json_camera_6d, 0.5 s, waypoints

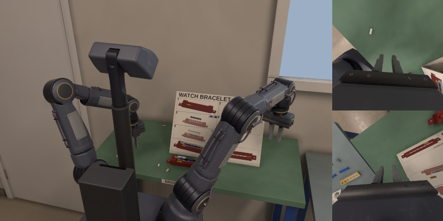R 444 112 1271, 3 88 47, -76 -29 59, 23. L -151 168 1441, 4 88 47, 82 -29 49, 23. Base. Camera 887, -3 -88 -47
{"right": {"position": [0.444, 0.112, 1.271], "rotation": [-0.655, 0.374, -0.657, -0.755, -0.287, 0.589], "gripper": 0.023}, "left": {"position": [-0.151, 0.168, 1.441], "rotation": [-0.568, -0.368, 0.736, 0.822, -0.294, 0.488], "gripper": 0.023}, "base": [0.000, 0.000, 0.000]}

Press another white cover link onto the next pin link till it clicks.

{"right": {"position": [0.444, 0.111, 1.271], "rotation": [-0.655, 0.374, -0.657, -0.755, -0.286, 0.590], "gripper": 0.023}, "left": {"position": [-0.232, 0.182, 1.468], "rotation": [-0.346, -0.430, 0.834, 0.938, -0.190, 0.291], "gripper": 0.023}, "base": [0.000, 0.000, 0.000]}
